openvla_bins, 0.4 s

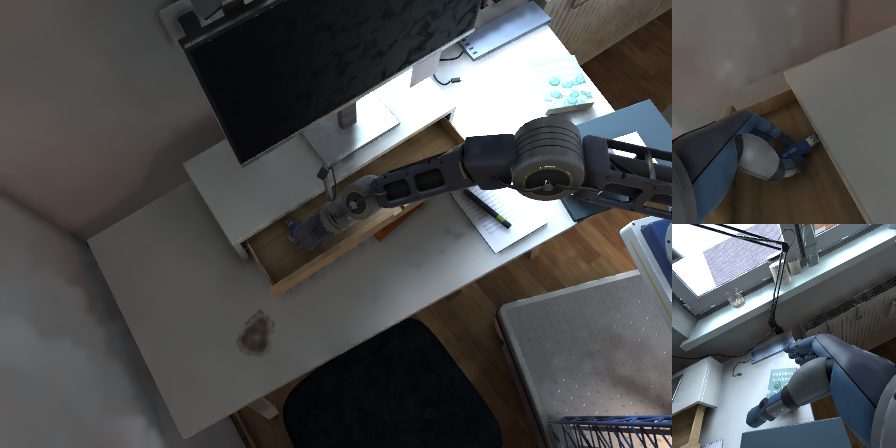R 691 -407 899, -87 27 41, 6 -77 63, 81, tips 13 -10 103, 18 89 104, 3 90 105, -11 90 102. L -81 15 1055, -28 3 96, 71 -66 23, 12, tips 14 -22 104, 13 -56 105, 5 -38 55, -8 -35 48. Camera 1038, -6 -38 -93

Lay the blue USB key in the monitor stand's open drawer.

128 128 128 128 128 128 255 128 128 128 128 128 128 128 128 128 128 128 128 128 126 123 128 128 128 73 127 130 128 127 125 128 128 129 131 128 129 132
